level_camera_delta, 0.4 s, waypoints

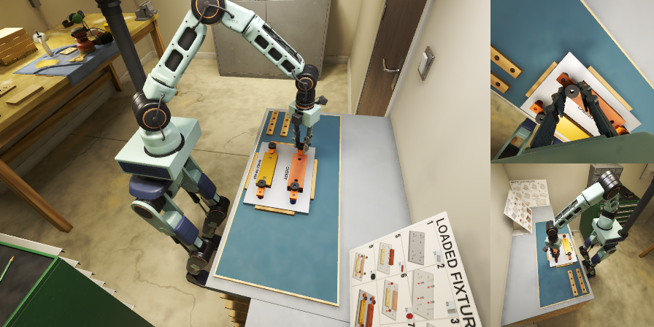R 164 695 760, 1 100 1, 70 0 -72, 31. Base. Camera 786, -6 72 69, 100 8 0

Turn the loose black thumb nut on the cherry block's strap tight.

R501500499499426500509 B500500500
